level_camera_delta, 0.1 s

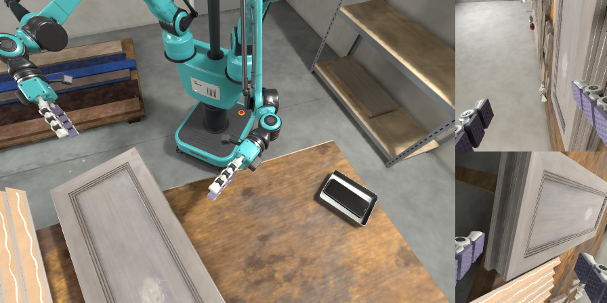R -465 536 364, 44 64 -63, 37 -77 -52, 100. L -27 530 185, -63 5 -78, -10 98 14, 90. Camera 722, 1 87 50, 100 -2 0

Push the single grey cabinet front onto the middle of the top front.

done
